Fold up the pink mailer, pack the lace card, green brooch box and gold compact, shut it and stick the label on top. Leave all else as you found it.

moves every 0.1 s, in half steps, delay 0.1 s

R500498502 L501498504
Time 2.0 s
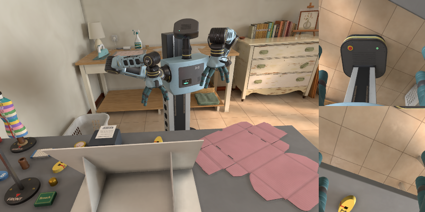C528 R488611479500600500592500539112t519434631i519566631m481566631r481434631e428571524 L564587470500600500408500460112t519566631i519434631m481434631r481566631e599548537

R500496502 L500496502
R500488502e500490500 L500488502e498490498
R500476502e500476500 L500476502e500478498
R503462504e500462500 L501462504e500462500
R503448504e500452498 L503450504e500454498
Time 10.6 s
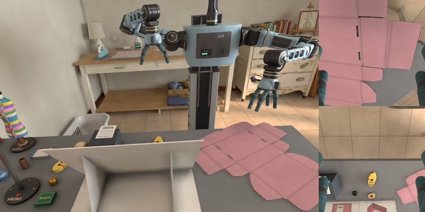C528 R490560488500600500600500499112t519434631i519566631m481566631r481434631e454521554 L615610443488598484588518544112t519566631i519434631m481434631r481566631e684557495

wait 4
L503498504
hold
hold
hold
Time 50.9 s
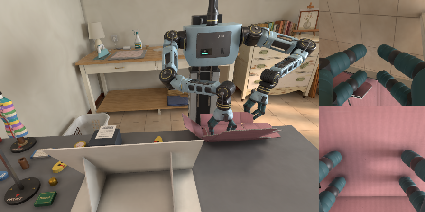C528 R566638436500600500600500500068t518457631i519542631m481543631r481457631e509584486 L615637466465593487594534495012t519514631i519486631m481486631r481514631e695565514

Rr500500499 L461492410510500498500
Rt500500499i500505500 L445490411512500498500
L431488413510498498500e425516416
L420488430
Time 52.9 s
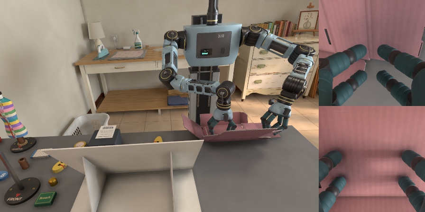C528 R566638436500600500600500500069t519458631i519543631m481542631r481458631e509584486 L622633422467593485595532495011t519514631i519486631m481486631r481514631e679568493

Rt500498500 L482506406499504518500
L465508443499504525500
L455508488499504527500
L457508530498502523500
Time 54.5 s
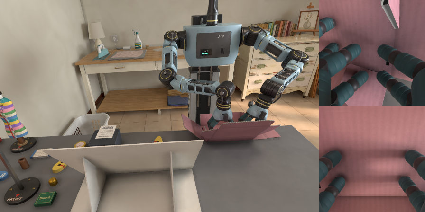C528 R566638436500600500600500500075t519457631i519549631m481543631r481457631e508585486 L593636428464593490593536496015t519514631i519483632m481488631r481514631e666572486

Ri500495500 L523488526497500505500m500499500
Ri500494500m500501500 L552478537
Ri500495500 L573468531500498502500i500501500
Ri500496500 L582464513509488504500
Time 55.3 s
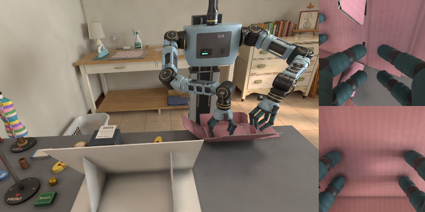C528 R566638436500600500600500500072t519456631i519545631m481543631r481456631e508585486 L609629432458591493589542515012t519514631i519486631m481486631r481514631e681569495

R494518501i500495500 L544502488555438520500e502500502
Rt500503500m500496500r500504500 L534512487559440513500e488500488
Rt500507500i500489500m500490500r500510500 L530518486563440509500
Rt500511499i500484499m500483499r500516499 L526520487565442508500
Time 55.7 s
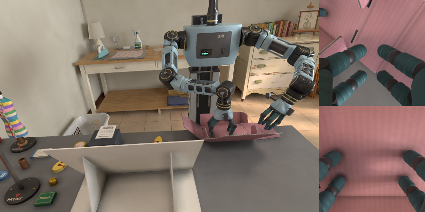C528 R566638436500600500600500500070t519457631i519543631m481543631r481457631e508585486 L617629431448586504572541555012t519514631i519486631m481486631r481514631e680570495

Ri500485499m500484499r500515499 L526520487566442506500
Rt500506500i500490500m500490500r500511500 L526522489566442506500
Rt500500501i500498500m500497500r500504500 L526522489566442506500
Rt500498500i500501500m500501500r500501500 L521518492556452506500
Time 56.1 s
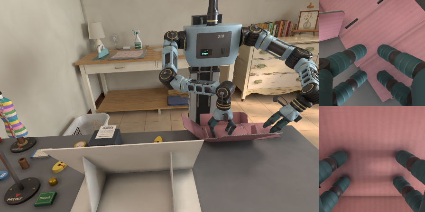C528 R566638436500600500600500500055t519464631i519535630m481535631r481463631e508585486 L621632429441579516547517586012t519514631i519486631m481486631r481514631e674572491

Rt500497500i500503500m500503500r500499500 L513512495535468504500
Rt500496500i500504500r500498500
Ri500505501m500505501r500497501 L500502500
Rt500495501
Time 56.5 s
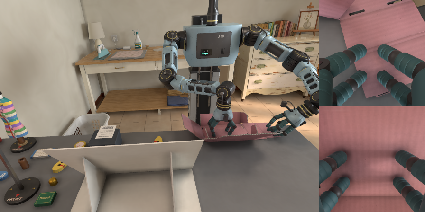C528 R566638436500600500600500500055t519464630i519535630m481535630r481463631e508585486 L623634428436574521532500595012t519514631i519486631m481486631r481514631e672573489

Ri500506501
Rm500506501r500496501
Rr500496500
hold
L498502500
Rt500495500r500496500
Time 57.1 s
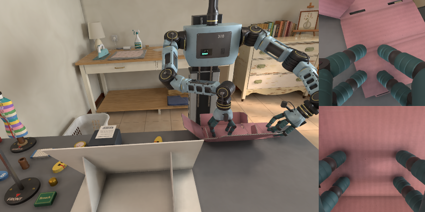C528 R566638436500600500600500500057t519463631i519535630m481535631r481462631e508585486 L623634428436574521531500595012t519514631i519486631m481486631r481514631e672573490

hold
Ri500506500
hold
hold
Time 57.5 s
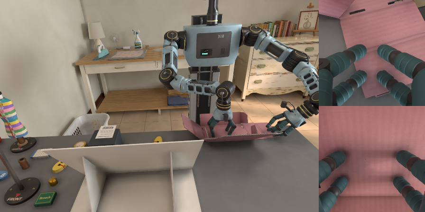C528 R566638436500600500600500500059t519462631i519537630m481536631r481460631e508585486 L623634429436574521531500595012t519514631i519486631m481486631r481514631e672573490

Lt500504502i500496502m500496502r500504502
Lt500525504i500475504m500475504r500524504
Lt500553499i500449499m500447499r500552499
Lt500566487i500431486m500429485r500570485
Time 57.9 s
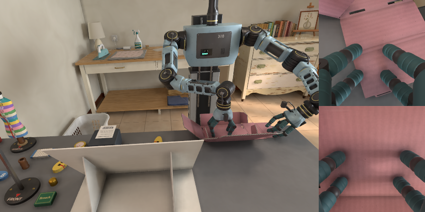C528 R566638436500600500600500500062t519462631i519540630m481535631r481460631e508585486 L623634429436574521531500595036t519527634i519475634m481475634r481525634e672573490

Lt500553481i500439477m500442480r500558480
Lt500534480i500461479m500462479r500539479
hold
hold
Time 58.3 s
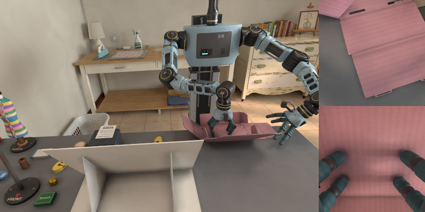C528 R566638436500600500600500500062t519462631i519540630m481535631r481460631e508585486 L623634429436574521531500595112t519593615i519408615m481408616r481591615e672573490

hold
L469512496
L438524493
L418528495500504500500
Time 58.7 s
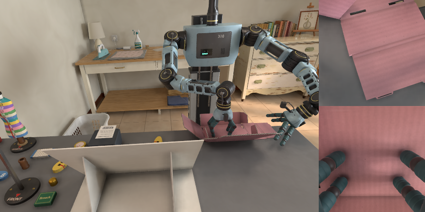C528 R566638436500600500600500500062t519462631i519540630m481535631r481460631e508585486 L622635428436574521531500595112t519595613i519407614m481406613r481594613e671573489

L417522501
L429514513500506498500
L444508527e498504500
L463504543
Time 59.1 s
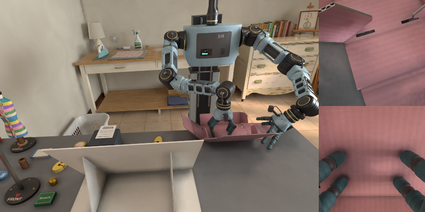C528 R566638436500600500600500500062t519462630i519540630m481535631r481460631e508585486 L609639429437574522533500594112t519595613i519407614m481406613r481594613e665576487

L478502557500498500500
L483502562500492502500i500499499
L481502561500484502500i500499499
L472500546500472500500i500499499
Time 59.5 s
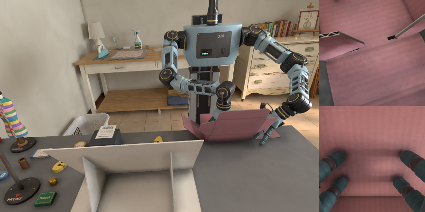C528 R566638436500600500600500500062t519462630i519540630m481535631r481460631e508585486 L605639437437575520531500595112t519595613i519406613m481406613r481594613e671576491

L465500533502464500500
L459500522502458500500
L460500516500458500500
L467500510500470500500
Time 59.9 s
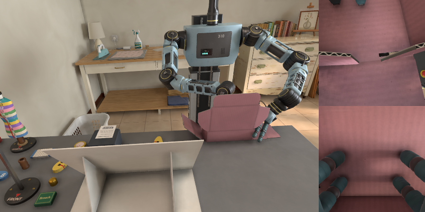C528 R566638436500600500600500500063t519461630i519540630m481535630r481460631e508585486 L601639441434575507510500600112t519595613i519405612m481406613r481594613e678577497

Li500501501
hold
hold
Li500502502
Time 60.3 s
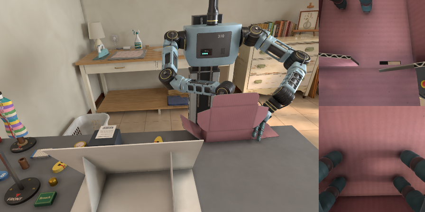C528 R566638436500600500600500500067t519458631i519541630m481536630r481458631e508585486 L598639442433574500499500600112t518595612i519404612m481406613r481594613e681577500

Lt501499501
Lt500486509i500515510m500513508r500487509
L497498494
L499498492i500502502r500487509
L498498490t500492506i500495496m500510506r500488507
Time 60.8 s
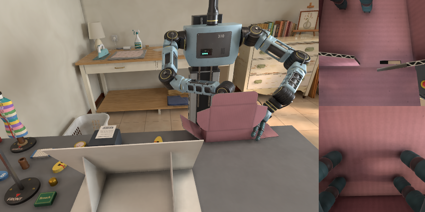C528 R566638436500600500600500500067t519458631i519541630m481536630r481458631e508585486 L598639442433574499499500600112t518587618i519411617m481414619r481587619e681576500

L500498488t500503498m500511507r500490506
L502496487m500512508r500492505
L504496487500500500500m500498498r500494503
L504498489500500502500t501499500i500501501m500503501r500499500
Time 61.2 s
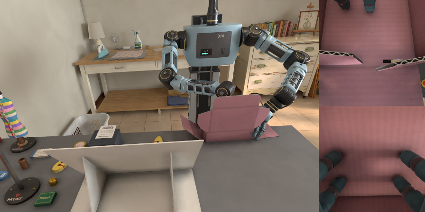C528 R566638436500600500600500500067t519458631i519541630m481536630r481458631e508585486 L599638441433574500500500600112t518585619i519407614m481422624r481575626e680576499

L504500489501500504500t501490506i500513510m500516507r500485506
L502502491501500506500t500481510i500526517m500535511r500468508
Lt500475511i500536519m500545509r500453508e497498496
Li500530515m500540507r500452507
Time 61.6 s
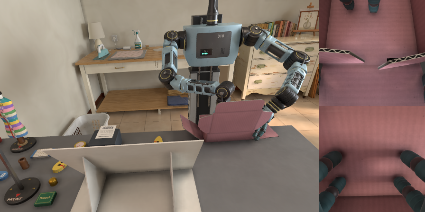C528 R566638436500600499600500500067t519458631i519541630m481536630r481458631e508584486 L600637440431573500500500600112t518577624i519417622m481430628r481571628e680576499

R497502505 Lt500472508i500541509m500548505r500452505
R493476507 Lt501476508i500532507m500536504r500462503
R492464510i500501501 Lt501484507i500520506m500525505r500474505
R493464505i500502500m500504500r500499500 Lt501487506i500514504m500519504r500479504
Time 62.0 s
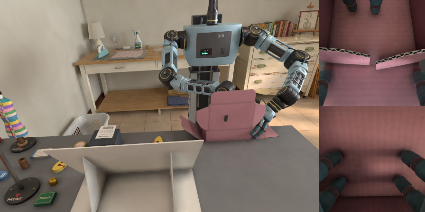C528 R566638436500600500600500500067t518458631i519541630m481539631r481458631e508584486 L600636439431572499499500600112t518572626i519427627m481440632r481562631e681576499

Lt501488505i500510504m500515504r500482504
Ri500501500 Lt501491504i500506502m500510503r500487503
Lt501493503i500503501m500506502r500490503
Lt501495502i500501500m500504501r500493502
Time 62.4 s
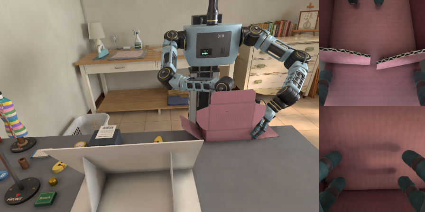C528 R565634437500600500600500500069t519458631i519543631m481542631r481458631e506584486 L600636439431572500500500600112t518574627i519427626m481440632r481563631e681575499

Lt501496502i500500499m500502501r500495502
Li500499500m500501501r500496502
Lm500502501r500494502
R496502501 Lt501494503i500503502m500504502r500492503
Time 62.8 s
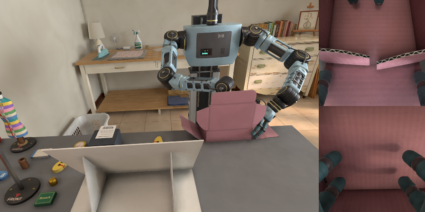C528 R565633437500600500600500500069t519458631i519543631m481542631r481457631e506583486 L600636439431572500500500600112t518574626i519424625m481439632r481564631e680575499

hold
Li500503501m500503501r500493502
R498500498 Lt500495503i500502501m500502501r500494502
Lt500495502
Li500501500m500501500r500495501
R498494500t500506500i500493500m500494500r500506500 Lt501497501i500501500r500497501
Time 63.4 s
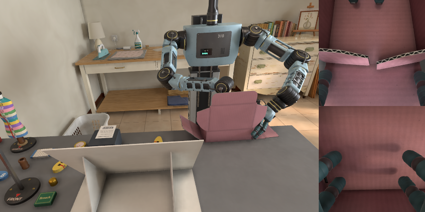C528 R565634437500600500600500500069t519458631i519543631m481542631r481457631e506584486 L600636439431572500500500600112t518574626i519424625m481439632r481564631e681575499

R489458504t500512500i500487500m500488500r500512500 Lt500499500m500501500r500499500
R478420510500498498500t500512500m500488500r500512500 Lt500501500i500499500m500499501r500501501
R460402526497496494500t500512500i500488500m500488500r500512500 Lt500503498i500497498m500496500r500503500
R443410541492496491500t500511500i500488500m500488500r500512500e413478514 Lt500505497i500495497m500493499r500505499
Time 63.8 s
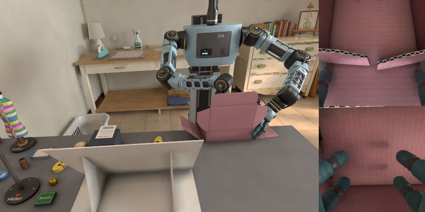C528 R563628438500600500600500500050t519467631i519534631m481534631r481466631e504582485 L600636439431572499500500600112t518576625i519423624m481440632r481565630e680575499

R422438561487496486500t500503499i500495499m500495499r500505499e377484539 Lt501506495i500491494m500479490r500516491
R407466580482496481500t500511497i500482495m500482495r500518495e353490572 Li500491494m500476487r500518489
R397488592479496477500t500501500i500497500m500497500r500503500 Li500492494m500473484r500519487
R392500598478496478500t500511498i500484496m500484496r500516496 Li500493495m500480486
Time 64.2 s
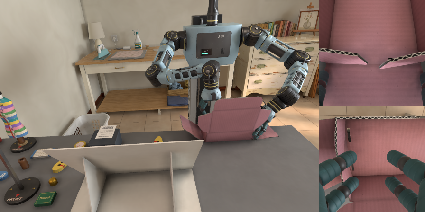C528 R553617445507599493600493503031t519476630i519523630m481523630r481477630e487580490 L600637439431573499499501600112t518583620i519415620m481429628r481575626e680576499

R389512594476496478500t500499502i500503502m500503502r500497502e352472656 Lt501500500i500498499m500498498r500497501
R388526586474496478500t500506499i500491498m500490498r500509498 Lt500493504i500510506m500513507r500486507
R387544568470496481500t500496502i500507503m500507503r500493503 Lt500485507i500523512m500527512r500474511
R388560552468494484500m500506502 Lt500478509i500534514m500538512r500464511
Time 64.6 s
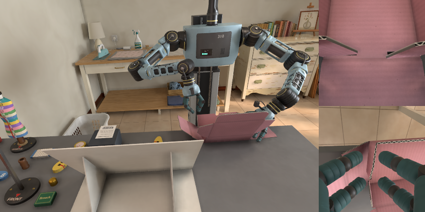C528 R533619460522595478598479507015t519483630i519515629m481514629r481485629e457573520 L599638439431572500500500600112t519579623i519416620m481422623r481576624e680576499

R387572539465494484500i500507502m500508502r500493502 Lt500484506i500527510m500534510r500470508
R391576528463492485500 Lt500496502i500511504m500522508r500482506
R414568510458490483500t500499500 Lt500507498i500493498m500509504r500492503
R447556490458488481500 Lt500493502i500505502m500517503r500481504
